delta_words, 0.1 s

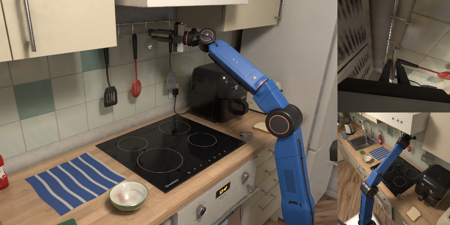R -83 190 1411, -96 -5 27, -2 99 15, 19. Camera 717, 1 39 92, 100 -1 0

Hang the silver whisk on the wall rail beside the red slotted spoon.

R left 1 down 5 tipaway 0 close 19
